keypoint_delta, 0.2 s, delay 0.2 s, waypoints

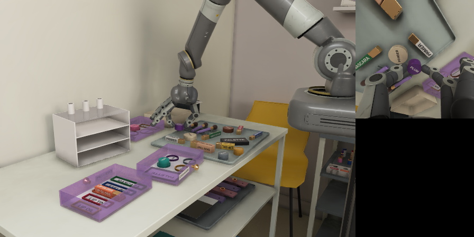R 13 388 1338, -13 98 16, -98 -11 -14, 33, tips 0 -30 176, 30 113 166, 0 26 177, -30 113 166. Base. Camera 460, 0 26 96, 100 -1 0

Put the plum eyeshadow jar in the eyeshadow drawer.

R487486416495499494527498535t500508498i500486509m500490497r500487508 B500500500
